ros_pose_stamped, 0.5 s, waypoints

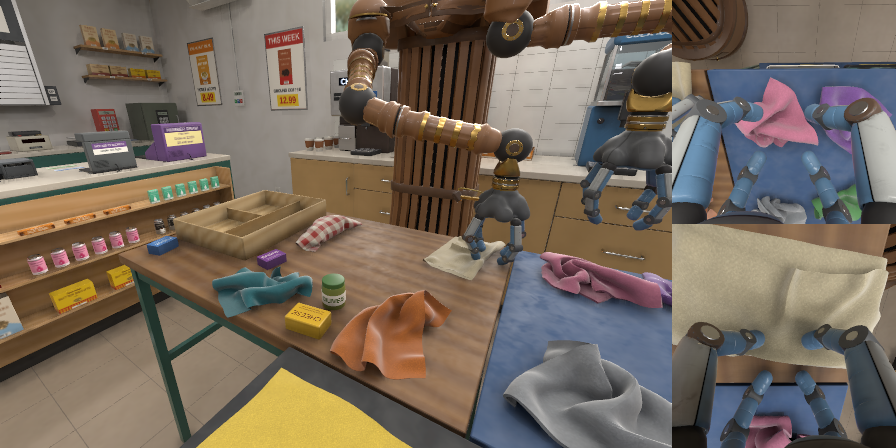R 410 332 18, 0 0 -100, -71 71 0, 63, tips 0 -47 178, 43 1 178, 0 36 177, -36 0 177. L 380 557 159, 0 0 -100, -71 71 0, 79, tips 0 49 179, 49 0 179, 0 -49 179, -49 0 179. Base. Camera 1256 401 391, -77 -53 -36, -56 83 -2
right_pose: {position: {x: 0.4105, y: 0.3322, z: 0.0178}, orientation: {x: 0.383, y: -0.924, z: 0.002, w: 0.001}}
right_gripper: {position: 0.0632}
right_thumb: {thumb_x: 0.0000, thumb_y: -0.0466, thumb_z: 0.1778}
right_index: {index_x: 0.0434, index_y: 0.0005, index_z: 0.1775}
right_middle: {middle_x: -0.0001, middle_y: 0.0362, middle_z: 0.1771}
right_ring: {ring_x: -0.0363, ring_y: -0.0002, ring_z: 0.1771}
left_pose: {position: {x: 0.3801, y: 0.5566, z: 0.1590}, orientation: {x: -0.381, y: 0.924, z: -0.001, w: 0.001}}
left_gripper: {position: 0.0790}
left_thumb: {thumb_x: 0.0000, thumb_y: 0.0492, thumb_z: 0.1790}
left_index: {index_x: 0.0493, index_y: 0.0001, index_z: 0.1791}
left_middle: {middle_x: 0.0001, middle_y: -0.0494, middle_z: 0.1790}
left_ring: {ring_x: -0.0494, ring_y: -0.0002, ring_z: 0.1791}
base: {forward: 0.0000, left: 0.0000, turn_left: 0.000}

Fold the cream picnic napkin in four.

right_pose: {position: {x: 0.4106, y: 0.3323, z: 0.0173}, orientation: {x: 0.383, y: -0.924, z: 0.001, w: 0.000}}
right_gripper: {position: 0.0694}
right_thumb: {thumb_x: 0.0000, thumb_y: -0.0450, thumb_z: 0.1788}
right_index: {index_x: 0.0445, index_y: 0.0002, index_z: 0.1785}
right_middle: {middle_x: -0.0001, middle_y: 0.0443, middle_z: 0.1786}
right_ring: {ring_x: -0.0446, ring_y: -0.0002, ring_z: 0.1785}
left_gripper: {position: 0.0788}
left_thumb: {thumb_x: 0.0000, thumb_y: 0.0488, thumb_z: 0.1789}
left_index: {index_x: 0.0489, index_y: 0.0001, index_z: 0.1790}
left_middle: {middle_x: 0.0001, middle_y: -0.0488, middle_z: 0.1789}
left_ring: {ring_x: -0.0488, ring_y: -0.0002, ring_z: 0.1790}
base: {forward: -0.0001, left: 0.0002, turn_left: 0.000}
